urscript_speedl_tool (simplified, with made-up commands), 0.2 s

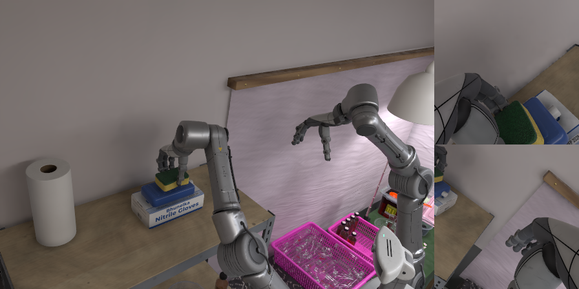R 362 532 1022, 0 100 0, -63 0 78, 104, tips 9 -10 133, 25 112 135, 7 113 135, -11 113 131. L -63 666 996, 1 100 0, 57 -1 -82, 50, tips 13 -15 134, 25 -82 136, 7 -82 136, -12 -78 132. Camera 805, 5 47 88, 99 -11 0

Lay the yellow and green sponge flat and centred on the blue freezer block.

right: speedl(in_tool([-0.003, -0.003, -0.001, 0.00, 0.00, 0.00]), a=5)
right: rq_move(0)
right: set_thumb([0.000, 0.000, 0.000])
right: set_index([0.000, 0.000, 0.000])
right: set_middle([0.000, 0.000, 0.000])
right: set_ring([0.000, 0.000, 0.000])
left: speedl(in_tool([0.009, -0.033, 0.049, -0.02, -0.01, 0.00]), a=5)
left: rq_move(169)
left: set_thumb([0.000, 0.000, 0.000])
left: set_index([0.000, 0.000, 0.000])
left: set_middle([0.000, 0.000, 0.000])
left: set_ring([0.000, 0.000, 0.000])
